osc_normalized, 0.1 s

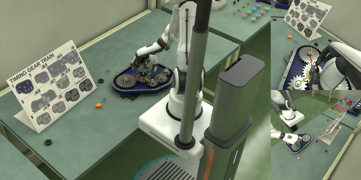R 440 -138 60, -11 28 -95, 87 50 5, 13, tips 25 42 155, 25 89 157, 9 64 90, -14 61 80, -31 59 73. Base. Camera -570 1009 1322, 51 -54 -67, -73 -68 0

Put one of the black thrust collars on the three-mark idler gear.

[-0.004, -0.003, -0.003, 0.000, 0.000, 0.000, 1.00, 0.000, 0.000, 0.000, 0.000, 0.000, 0.000, 0.000, 0.000, 0.000, 0.000, 0.000, 0.000, 0.000, 0.000, 0.000, 0.000, 0.000, 0.000]
